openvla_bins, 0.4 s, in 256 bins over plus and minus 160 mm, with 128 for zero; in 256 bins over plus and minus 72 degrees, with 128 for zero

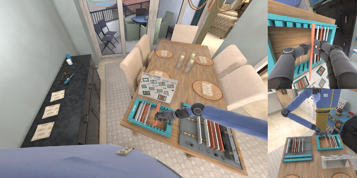R 226 281 864, -57 39 72, -75 -61 -26, 1, tips 0 -12 176, 15 11 178, -15 11 177. Base. Camera 975, -1 -65 -76

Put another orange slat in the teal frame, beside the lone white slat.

107 133 145 128 127 129 0 128 128 128 128 128 128 128 128 128 128 128 128
